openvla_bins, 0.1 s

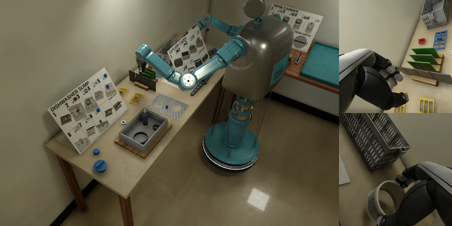R 177 -577 2220, -4 70 71, -100 -6 0, 65, tips 15 8 124, 24 89 125, 7 88 125. L -168 -260 1679, -4 70 71, 36 68 -64, 23, tips 15 -28 125, 24 -66 125, 7 -66 125. Base. Camera 1241, 4 -70 -71

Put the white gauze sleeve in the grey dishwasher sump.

146 125 122 128 133 133 134 128 128 128 128 128 128 128 128 128 128 128 128 128 128 128 62 128 128 128 128 128 128 128 128 128 128 128 128
